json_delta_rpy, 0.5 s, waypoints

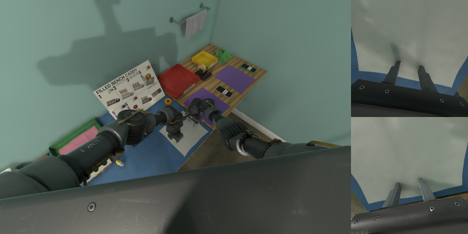R 544 -193 13, 0 0 -100, 81 58 0, 44. L 441 -51 13, 0 0 -100, -81 -58 0, 44. Camera 116 -10 845, 51 -7 -86, -14 -99 0

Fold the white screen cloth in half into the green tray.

{"right": {"position": {"x": -0.1, "y": -0.3, "z": -3.1}, "rotation": {"roll": 0.0, "pitch": 0.1, "yaw": -0.1}, "grip": 0.37}, "left": {"position": {"x": 0.1, "y": -0.3, "z": -2.9}, "rotation": {"roll": 0.0, "pitch": 0.1, "yaw": 0.0}, "grip": 0.38}}
